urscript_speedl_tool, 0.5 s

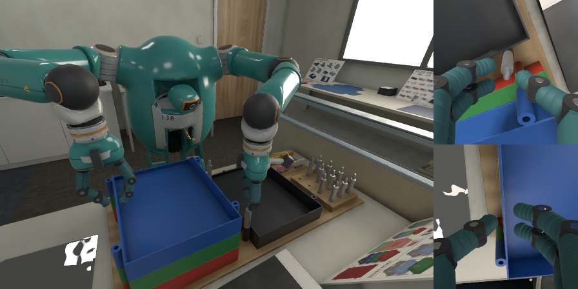R -216 314 351, 6 100 3, 88 -6 46, 16, tips 0 -17 145, 12 16 147, -12 16 147. L 94 365 405, 2 100 4, -4 4 -100, 19, tips 0 19 145, 12 -18 147, -12 -18 146. Base. Camera 516, 1 46 89, 100 -2 0

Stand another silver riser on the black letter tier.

speedl(in_tool([0.000, 0.000, 0.000, 0.00, 0.00, 0.00]), a=5) # right
rq_move(224) # right
set_thumb([0.000, 0.000, 0.000]) # right
set_index([0.000, 0.000, 0.000]) # right
set_middle([0.000, 0.000, 0.000]) # right
speedl(in_tool([0.194, -0.131, -0.029, 0.01, -0.01, 0.00]), a=5) # left
rq_move(214) # left
set_thumb([0.000, 0.000, 0.000]) # left
set_index([0.000, 0.000, 0.000]) # left
set_middle([0.000, 0.001, 0.002]) # left
set_base([0.000, 0.000, 0.000])
